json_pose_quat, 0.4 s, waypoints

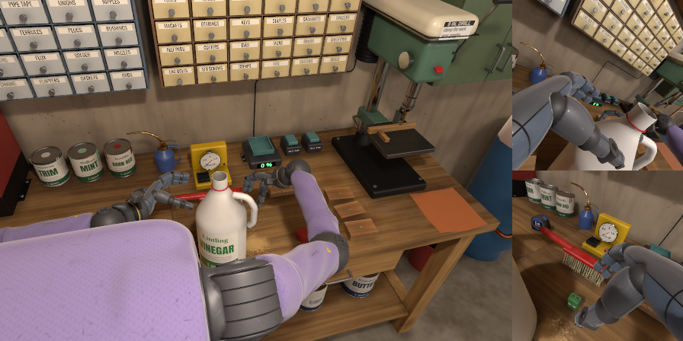R 545 -416 140, -7 42 -90, 98 20 1, 66, tips 16 -1 106, 26 81 107, 7 81 107. L 433 -204 307, 1 -96 -27, -100 -1 0, 83, tips 17 11 104, 26 -92 107, 7 -92 107. Camera -219 -194 918, 73 -22 -64, -26 -97 4
{"right": {"position": [0.545, -0.416, 0.140], "rotation": [0.165, -0.618, -0.755, -0.144], "gripper": 0.066, "thumb": [0.016, -0.001, 0.106], "index": [0.026, 0.081, 0.107], "middle": [0.007, 0.081, 0.107]}, "left": {"position": [0.433, -0.204, 0.307], "rotation": [0.427, 0.566, -0.559, 0.429], "gripper": 0.083, "thumb": [0.017, 0.011, 0.104], "index": [0.026, -0.092, 0.107], "middle": [0.007, -0.092, 0.107]}}

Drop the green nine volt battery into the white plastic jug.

{"right": {"position": [0.551, -0.412, 0.077], "rotation": [0.190, -0.663, -0.704, -0.169]}}
